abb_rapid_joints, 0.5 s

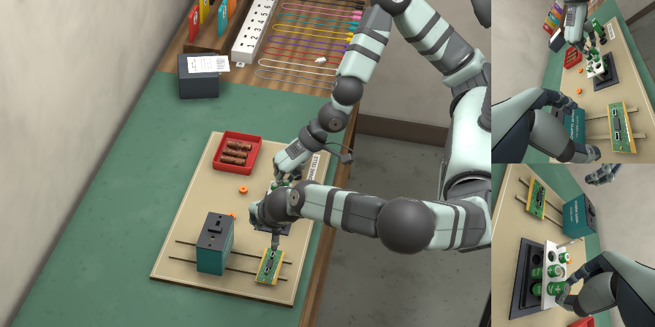R joints 133 10 44 121 30 18 -37, 471 -28 947, 18 -18 -97, 71 70 0, 6, tips 13 25 104, 13 51 105, 5 38 53, -8 36 46. L joints 148 47 25 117 20 -19 -75, 466 195 998, 0 0 -100, -57 82 0, 60, tips 12 -3 105, 20 -75 105, 5 -76 105, -9 -34 55. Torso joints 721. Base. Camera 265 1357 2236, 16 -73 -66, -97 -23 2
T_ROB_R: MoveAbsJ [133.2,10.2,43.7,121.0,30.1,18.1,-37.1], vmax, fine, tool0;
T_ROB_R: g_MoveTo 6.5;
T_ROB_R: Set_thumb [13.0,25.1,104.4];
T_ROB_R: Set_index [13.3,50.6,105.3];
T_ROB_R: Set_middle [5.4,37.9,52.9];
T_ROB_R: Set_ring [-8.3,36.0,46.4];
T_ROB_L: MoveAbsJ [147.8,47.1,24.9,117.1,20.0,-19.2,-75.0], vmax, fine, tool0;
T_ROB_L: g_MoveTo 59.7;
T_ROB_L: Set_thumb [12.1,-3.1,104.6];
T_ROB_L: Set_index [19.6,-75.0,105.4];
T_ROB_L: Set_middle [5.3,-75.7,105.4];
T_ROB_L: Set_ring [-8.6,-33.6,55.2];
Set_torso [721.3];
Set_base [0.0,0.0,0.0];

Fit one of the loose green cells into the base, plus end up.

T_ROB_R: MoveAbsJ [132.2,9.1,43.5,121.0,30.2,19.6,-36.7], vmax, fine, tool0;
T_ROB_R: g_MoveTo 0.0;
T_ROB_R: Set_thumb [13.9,36.6,101.4];
T_ROB_R: Set_index [15.2,40.5,101.9];
T_ROB_R: Set_middle [5.3,37.9,52.8];
T_ROB_R: Set_ring [-8.3,36.1,46.3];
T_ROB_L: g_MoveTo 60.1;
T_ROB_L: Set_thumb [12.2,-3.2,104.6];
T_ROB_L: Set_index [19.6,-75.2,105.4];
T_ROB_L: Set_middle [5.2,-75.2,105.4];
T_ROB_L: Set_ring [-8.6,-33.6,55.3];
Set_base [-0.2,-0.1,0.0];
